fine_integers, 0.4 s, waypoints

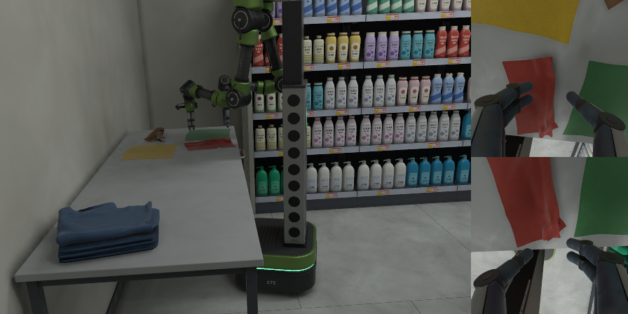R 286 -96 917, -1 0 -100, 30 -96 0, 52, tips 0 -35 146, 12 35 147, -12 34 147. L 485 -33 917, 0 0 -100, 30 -96 -1, 52, tips 0 35 146, 12 -34 147, -12 -33 147. Base. Camera -257 2235 1452, 20 -93 -30, -98 -20 -4
28635,-9630,91733,31057,4692,-111,5188,0,-3462,14550,1152,3452,14699,-1152,3419,14686,48475,-3324,91722,-31016,-4682,60,5159,0,3517,14570,1152,-3357,14651,-1151,-3347,14686,0,0,0

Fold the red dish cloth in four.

27960,-9059,91973,30978,4698,-25,5183,0,-3488,14553,1151,3462,14714,-1151,3450,14681,47838,-2770,92064,-31096,-4698,-27,5178,0,3489,14567,1152,-3367,14655,-1152,-3383,14691,-3814,2788,498
